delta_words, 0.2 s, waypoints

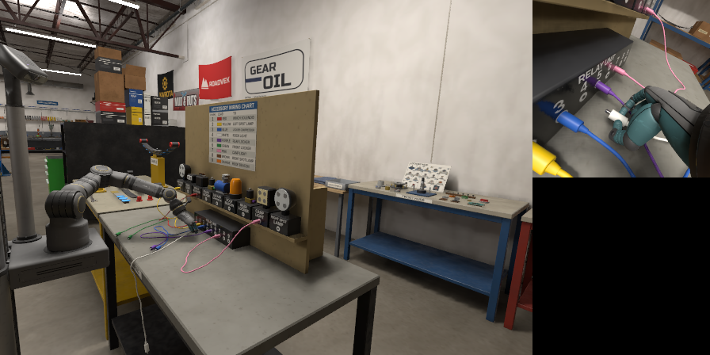R -330 479 1304, 26 92 29, 63 7 -77, 3, tips 15 28 90, 15 49 92, 6 37 53. Base. Camera 1383, 1 15 99, 100 -4 0

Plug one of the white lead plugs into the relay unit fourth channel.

R right 23 away 17 tipaway 0 close 3t502516492i503485490m500500500 B500500500
